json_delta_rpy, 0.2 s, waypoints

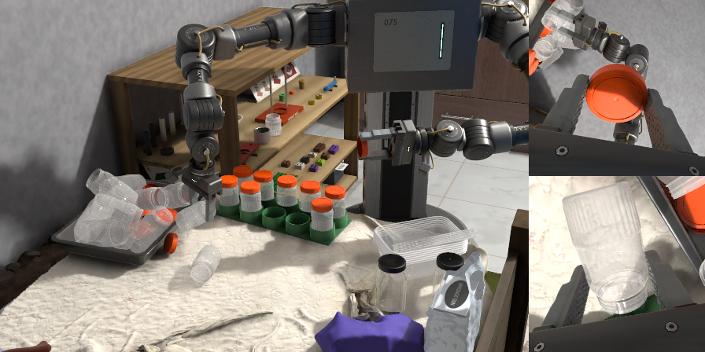R 439 -577 89, -12 -11 -99, -67 -73 16, 55. L 443 -155 267, 18 -98 0, 32 5 95, 54. Base. Camera 1943 -280 923, -90 -7 -44, -6 100 -5

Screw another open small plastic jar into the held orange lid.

{"right": {"position": {"x": 4.6, "y": 34.5, "z": 37.4}, "rotation": {"roll": 0.4, "pitch": -1.2, "yaw": -5.2}, "grip": 0.41}, "left": {"position": {"x": 0.1, "y": 0.2, "z": 0.0}, "grip": 0.41}}
